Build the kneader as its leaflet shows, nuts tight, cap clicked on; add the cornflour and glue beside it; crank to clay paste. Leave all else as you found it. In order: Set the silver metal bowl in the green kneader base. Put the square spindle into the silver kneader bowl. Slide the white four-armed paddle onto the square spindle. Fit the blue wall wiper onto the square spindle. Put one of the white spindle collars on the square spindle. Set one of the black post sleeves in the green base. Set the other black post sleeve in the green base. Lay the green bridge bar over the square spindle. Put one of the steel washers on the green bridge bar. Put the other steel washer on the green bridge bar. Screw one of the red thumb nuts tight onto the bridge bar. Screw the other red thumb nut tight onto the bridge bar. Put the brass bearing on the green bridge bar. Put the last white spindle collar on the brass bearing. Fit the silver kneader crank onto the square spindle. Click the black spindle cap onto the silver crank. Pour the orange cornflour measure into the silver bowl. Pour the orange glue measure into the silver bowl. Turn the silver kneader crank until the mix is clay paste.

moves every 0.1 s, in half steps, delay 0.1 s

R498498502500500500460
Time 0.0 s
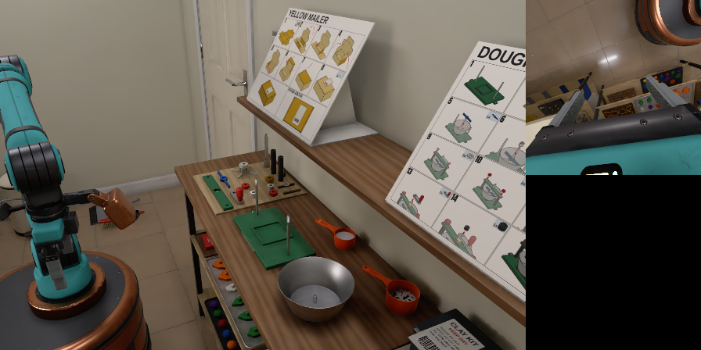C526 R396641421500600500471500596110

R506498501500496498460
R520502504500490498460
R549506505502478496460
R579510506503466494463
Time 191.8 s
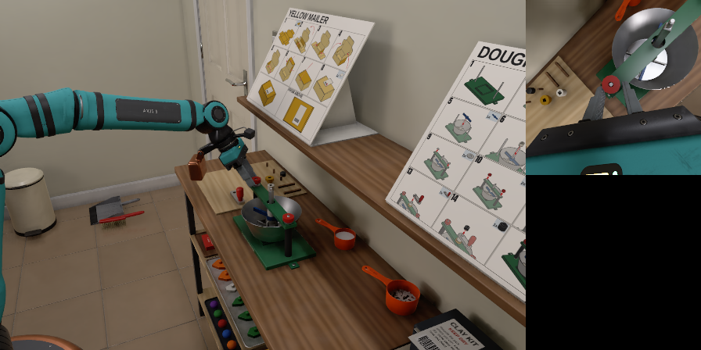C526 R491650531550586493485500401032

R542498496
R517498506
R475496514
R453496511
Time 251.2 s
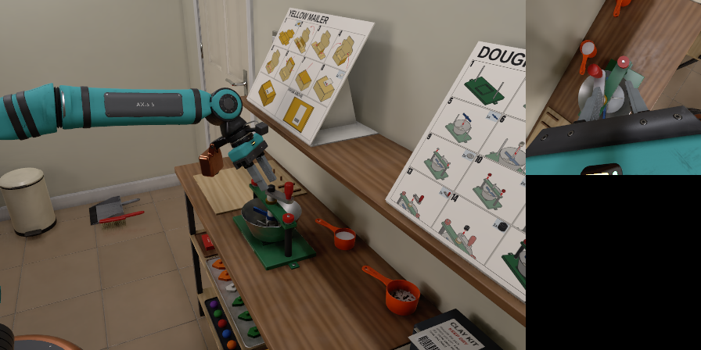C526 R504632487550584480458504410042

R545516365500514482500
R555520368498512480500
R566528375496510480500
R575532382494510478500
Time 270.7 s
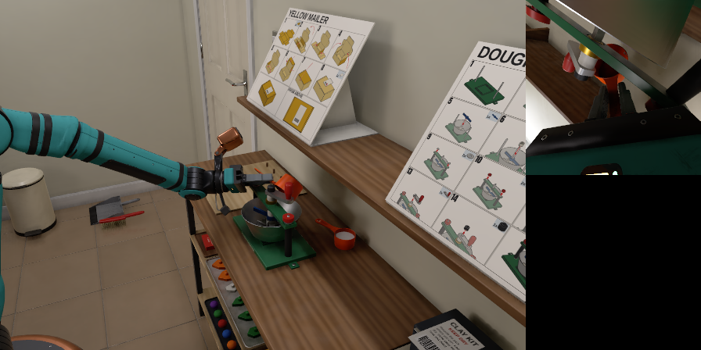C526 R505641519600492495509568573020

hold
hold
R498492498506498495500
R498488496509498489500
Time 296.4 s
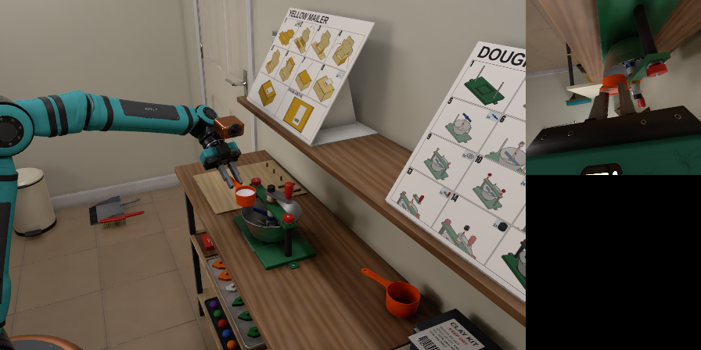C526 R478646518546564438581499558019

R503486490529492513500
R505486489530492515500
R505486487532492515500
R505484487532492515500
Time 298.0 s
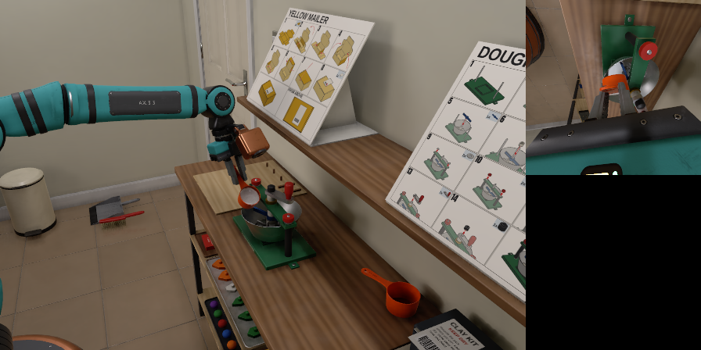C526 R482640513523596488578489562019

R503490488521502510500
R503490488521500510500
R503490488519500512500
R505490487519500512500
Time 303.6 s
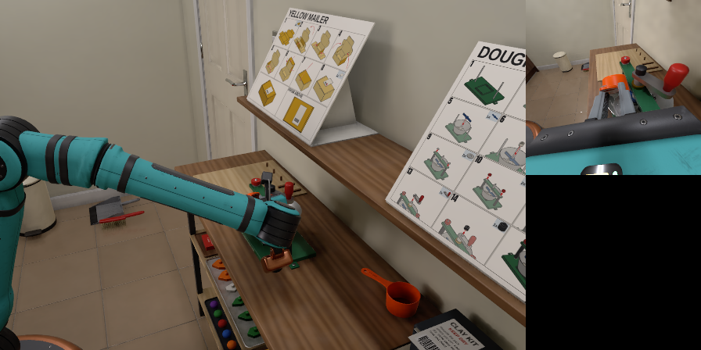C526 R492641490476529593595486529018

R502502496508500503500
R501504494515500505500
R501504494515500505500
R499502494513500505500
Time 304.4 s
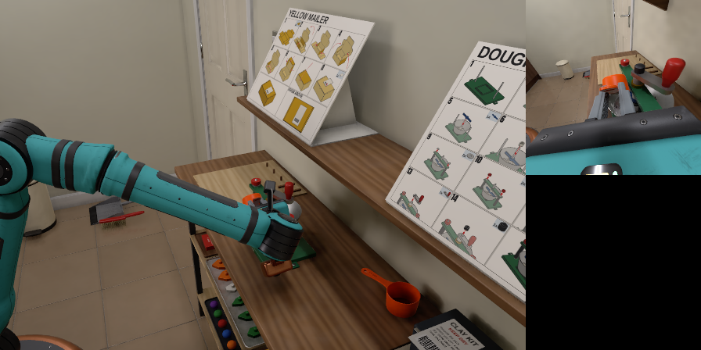C526 R493642489475520595595487528018

hold
hold
R496498504
hold
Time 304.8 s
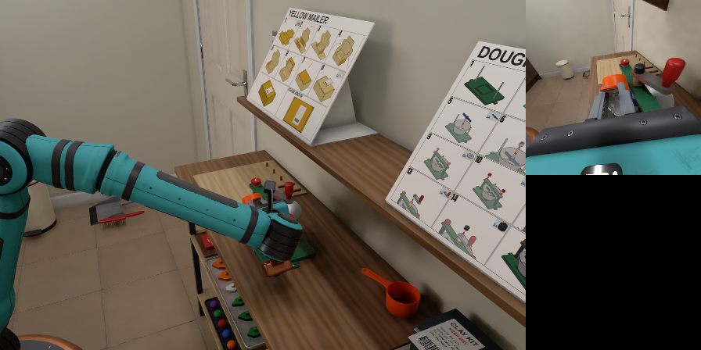C526 R493643489475520595595487528018

hold
hold
hold
hold
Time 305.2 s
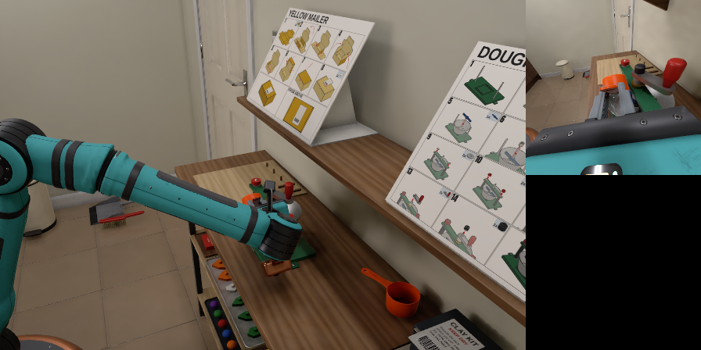C526 R493643489475520595595487528018

hold
hold
hold
hold
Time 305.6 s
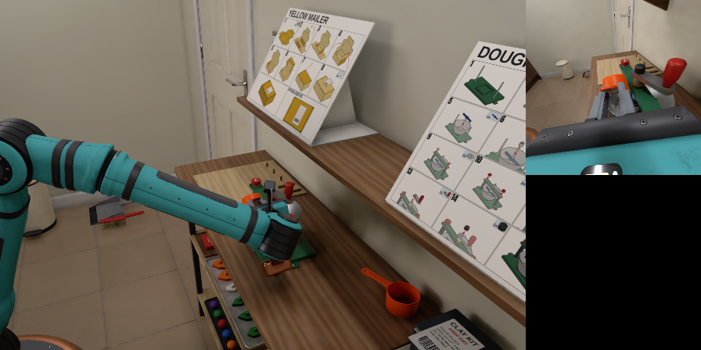C526 R493643489475520595595487528018

hold
hold
hold
hold
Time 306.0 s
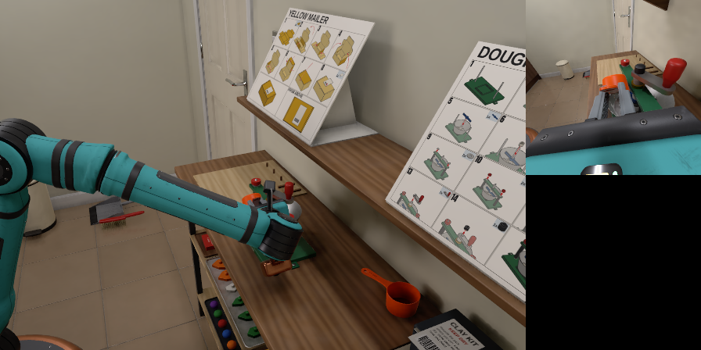C526 R493643489475520595595487528018

hold
hold
hold
hold
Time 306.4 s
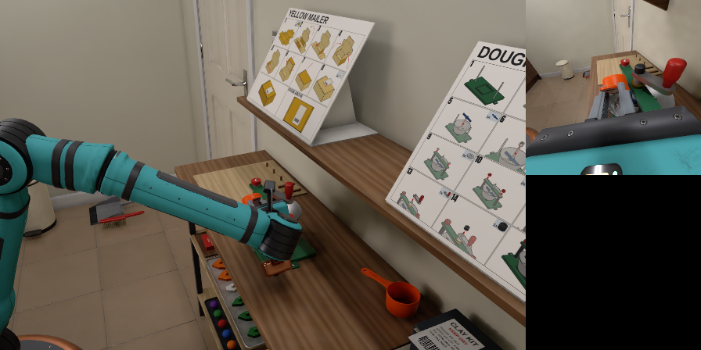C526 R493643489475520595595487528018

hold
hold
hold
hold
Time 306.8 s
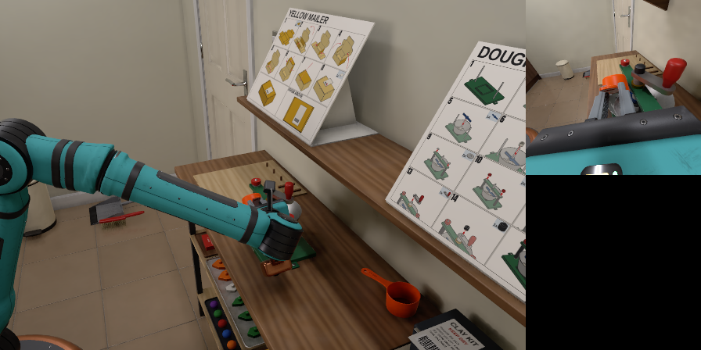C526 R493643489475520595595487528018

hold
hold
hold
hold
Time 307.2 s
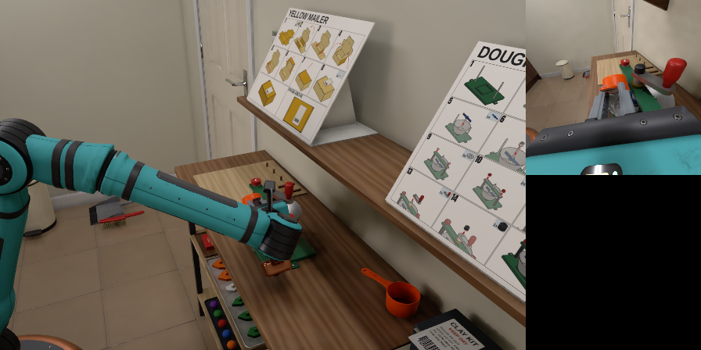C526 R493643489475520595595487528018

hold
hold
hold
hold
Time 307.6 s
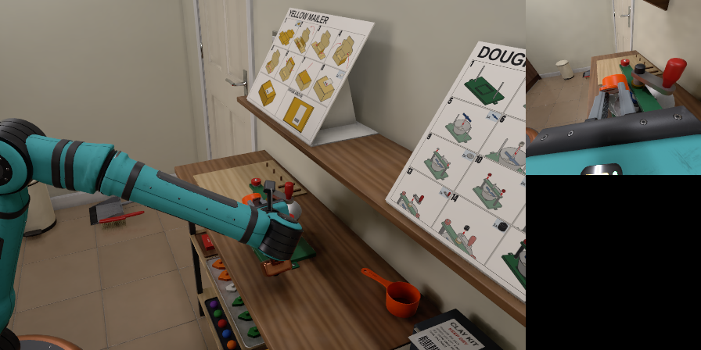C526 R493643489475520595595487528018

hold
hold
hold
hold
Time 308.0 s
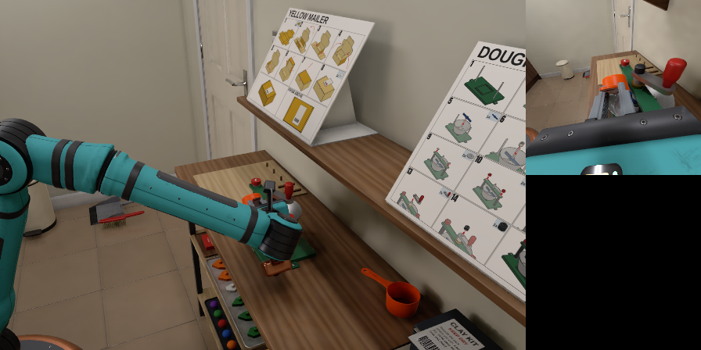C526 R493643489475520595595487528018

hold
hold
hold
hold
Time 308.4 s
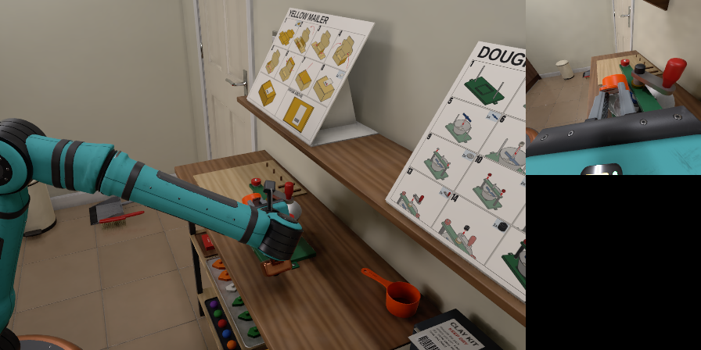C526 R493643489475520595595487528018

hold
hold
hold
hold
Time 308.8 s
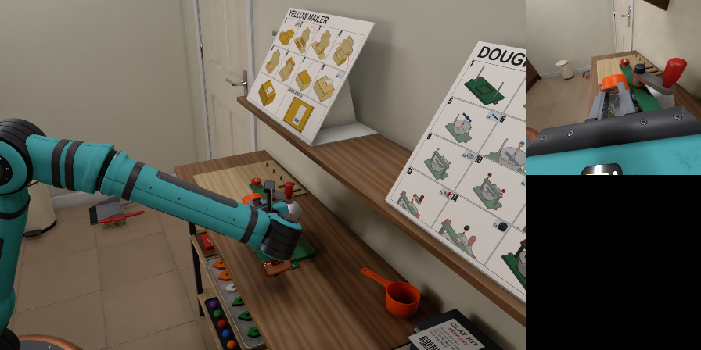C526 R493643489475520595595487528018

hold
hold
hold
hold
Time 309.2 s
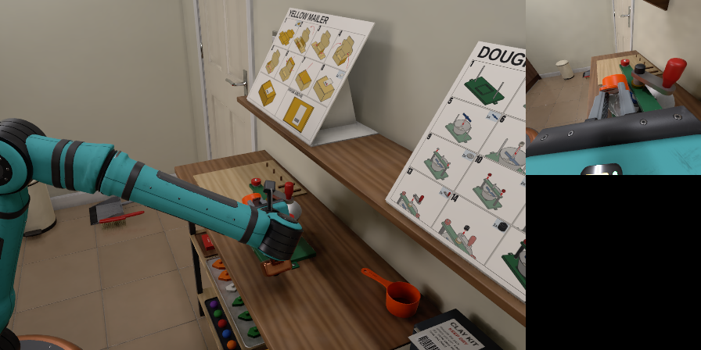C526 R493643489475520595595487528018

hold
hold
hold
hold
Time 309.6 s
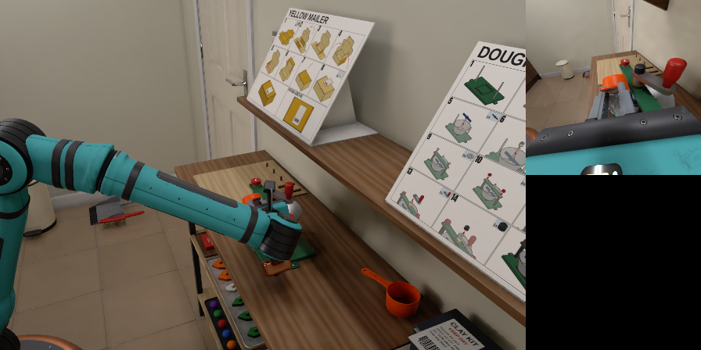C526 R493643489475520595595487528018

hold
hold
hold
hold
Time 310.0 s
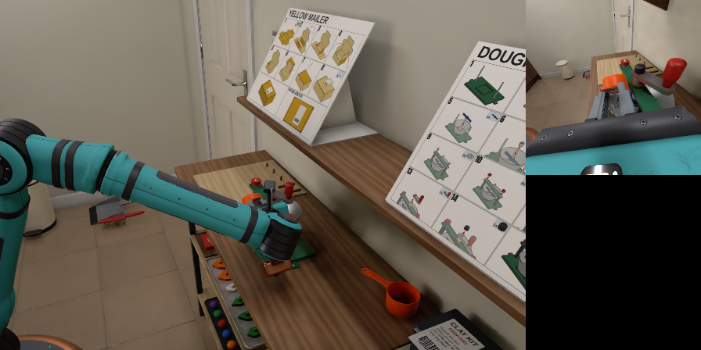C526 R493643489475520595595487528018

hold
hold
hold
hold
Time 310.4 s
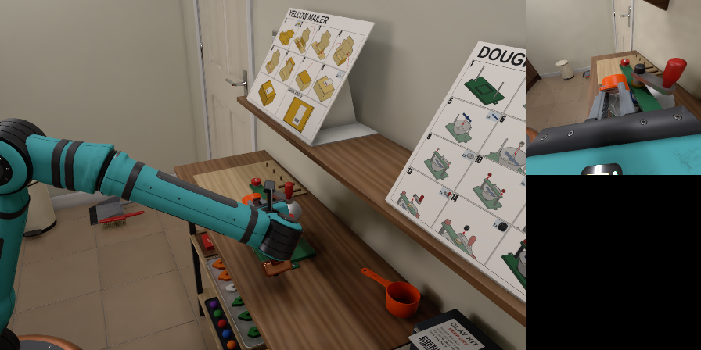C526 R493643489475520595595487528018

hold
hold
hold
hold
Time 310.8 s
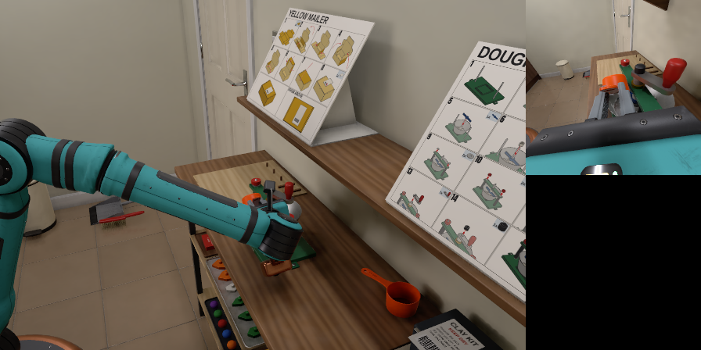C526 R493643489475520595595487528018

hold
hold
hold
hold
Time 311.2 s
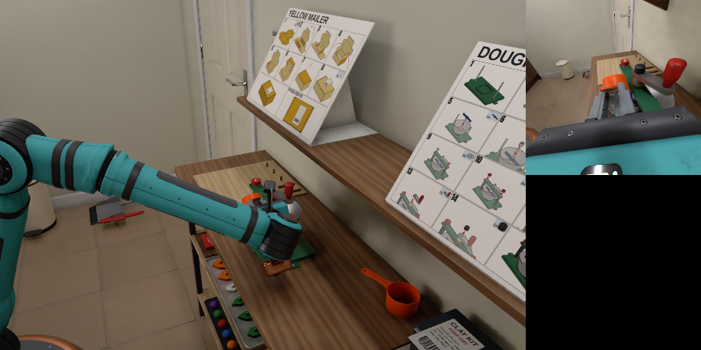C526 R493643489475520595595487528018

hold
hold
hold
hold
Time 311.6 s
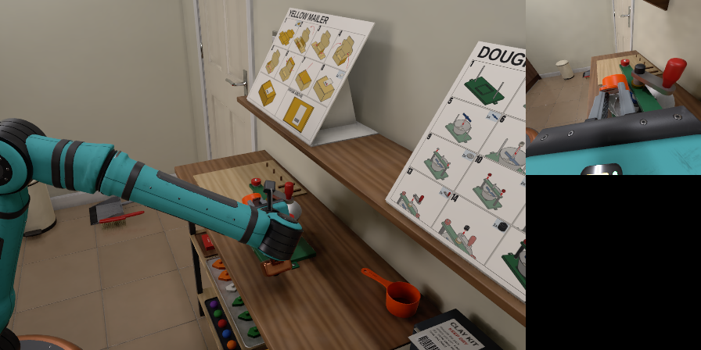C526 R493643489475520595595487528018

hold
hold
hold
hold
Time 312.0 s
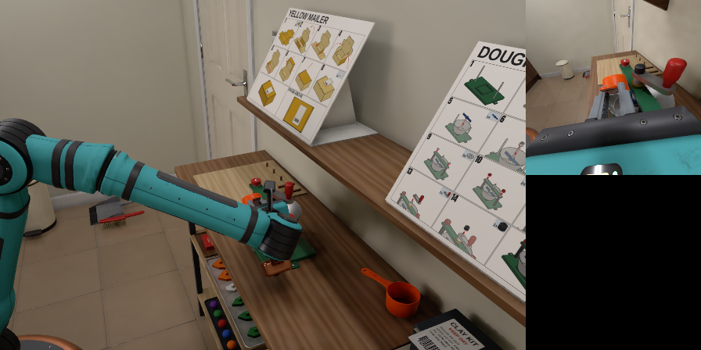C526 R493643489475520595595487528018

hold
hold
hold
hold
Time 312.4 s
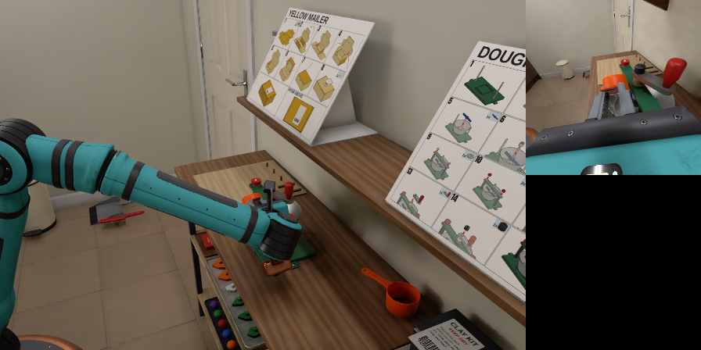C526 R493643489475520595595487528018

hold
hold
hold
hold
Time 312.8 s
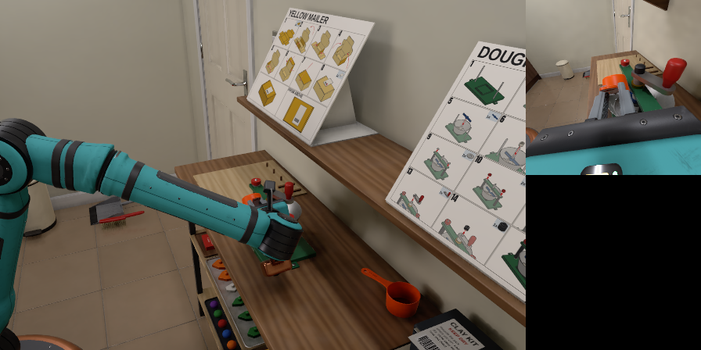C526 R493643489475520595595487528018

hold
hold
hold
hold
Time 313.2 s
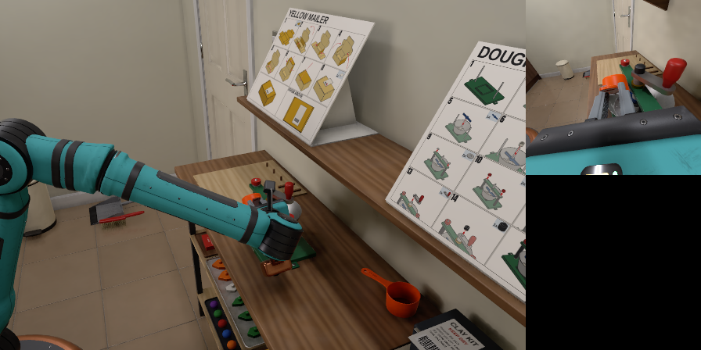C526 R493643489475520595595487528018

hold
hold
hold
hold
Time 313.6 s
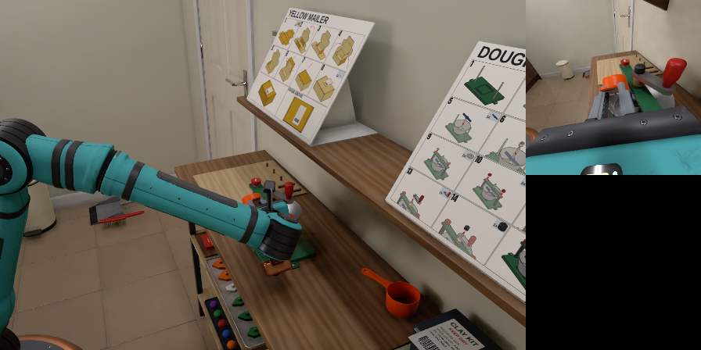C526 R493643489475520595595487528018

hold
hold
hold
R498496502498500498500
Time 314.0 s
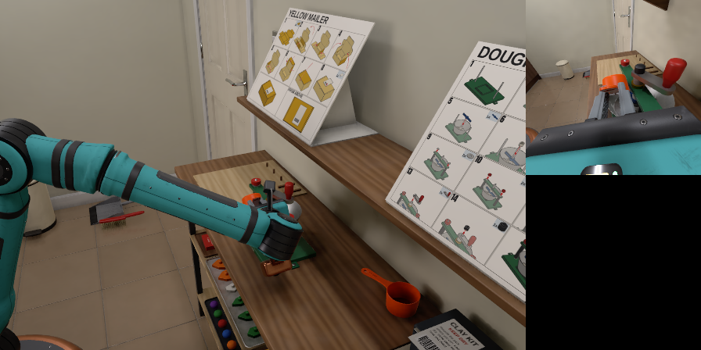C526 R493643489475520595595487528018

R496494504494500497500
R497492506489500495500
R495492509485500495500
R495492509485500495500
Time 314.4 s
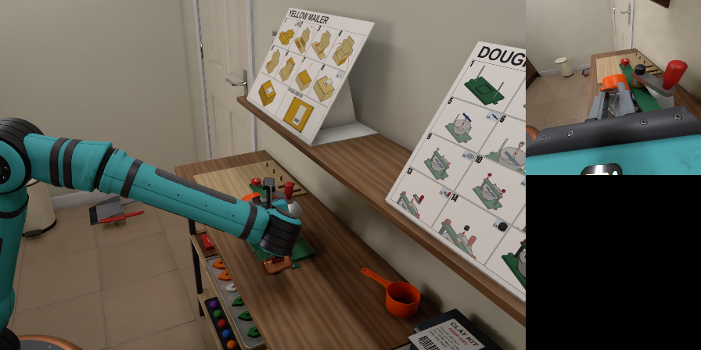C526 R493642490475525594595486528018

R495494507489500495500
R496496502496500496500
R498498500502500500500
R500502496508500503500
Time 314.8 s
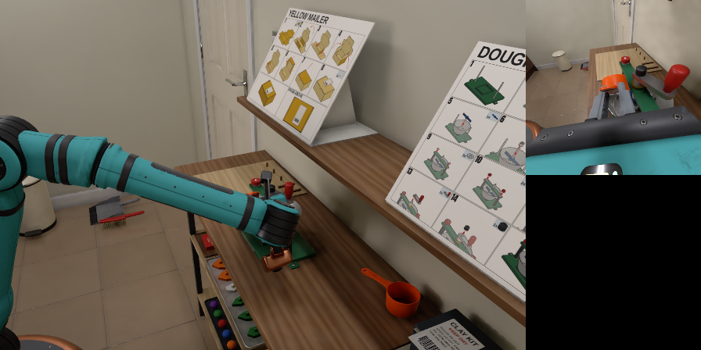C526 R492642490476529593595485529018

R501504494513500505500
R501504494515500507500
R499502494513500505500
R498498498504500502500
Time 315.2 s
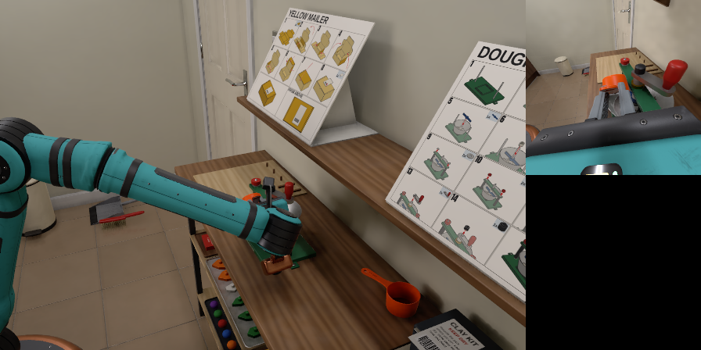C526 R493643489475521594595487528018

R496496502498500498500
R497492506490500497500
R495492509487500495500
R495492509487500493500
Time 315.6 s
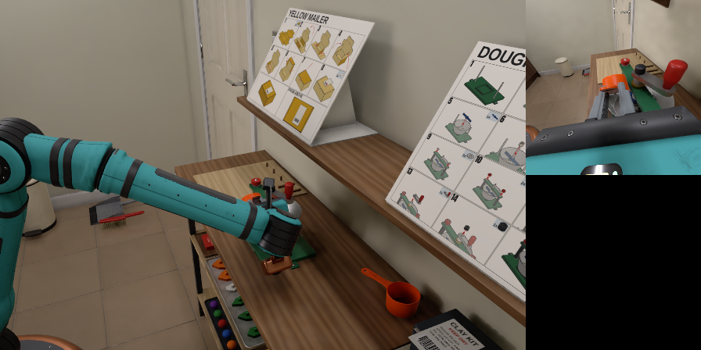C526 R493642490475525594595487528018

R495492507489500495500
R496496504496500498500
R500498500502500502500
R502502496508500503500
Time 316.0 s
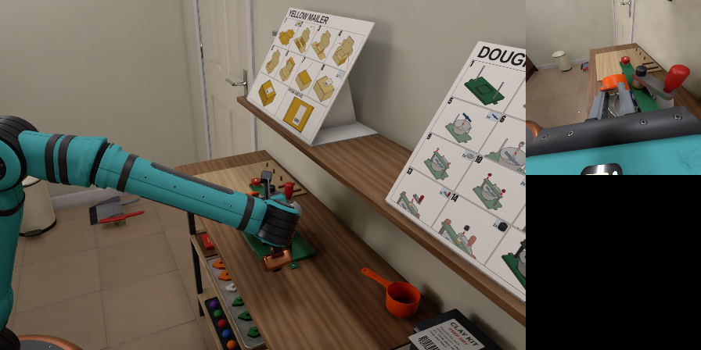C526 R492641491476529593595486529018

R501504492513500505500
R501504494513500505500
R499502494511500505500
R498498498504500502500
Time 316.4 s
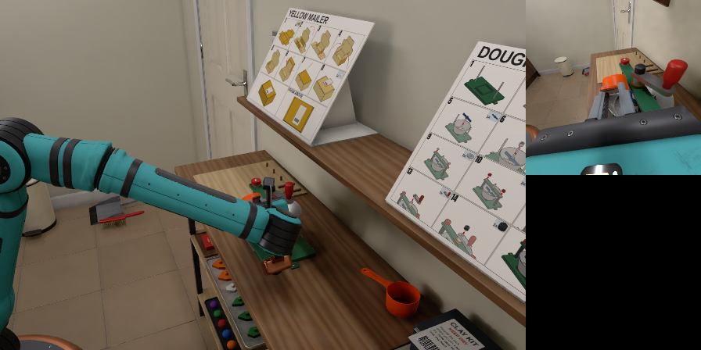C526 R493642489475522594595487528018

R496496502498500498500
R495492507491500495500
R495492509487500493500
R495492509487500495500
